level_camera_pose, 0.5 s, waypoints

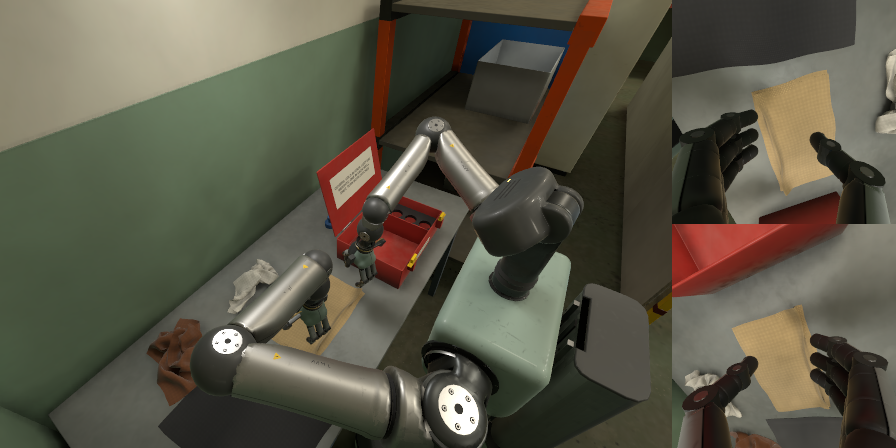R 60 862 674, -15 98 10, 64 17 -75, 60, tips 0 -39 145, 23 38 147, 0 38 146, -23 38 146. L -91 861 479, -15 98 10, -63 -17 76, 59, tips 0 39 145, 23 -38 146, 0 -37 146, -23 -38 146. Base. Camera 1016, -1 69 73, 100 1 0
R515715418485598510564517425060t500500500i500500500m500500500r500500500 L477715370485598510437483576059t500500500i500500500m500500500r500500500 B500500500

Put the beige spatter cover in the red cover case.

R510720407497600504517504402060 L468719389497600504485496599060t500501500i500499500
